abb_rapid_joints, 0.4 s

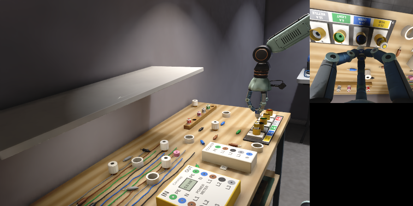R joints -6 -4 116 3 55 -63, 358 49 117, 2 6 -100, 40 92 6, 15, tips 0 -15 146, 13 8 146, -15 8 146. Torso joints 164. Base. Camera 114 1143 514, 58 -76 -30, -81 -58 -9
MoveAbsJ [-5.6,-4.1,116.4,2.6,55.0,-62.6], vmax, fine, tool0;
g_MoveTo 15.2;
Set_thumb [0.0,-14.7,145.8];
Set_index [13.1,7.6,146.2];
Set_middle [-14.9,8.2,146.0];
Set_torso [163.7];
Set_base [0.0,0.0,0.0];

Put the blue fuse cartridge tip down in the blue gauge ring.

MoveAbsJ [-5.7,-5.4,120.7,2.9,51.9,-65.8], vmax, fine, tool0;
g_MoveTo 0.2;
Set_thumb [0.0,1.0,137.1];
Set_index [-6.9,-3.9,133.2];
Set_middle [5.9,-3.0,133.0];
Set_base [0.1,-0.1,0.0];
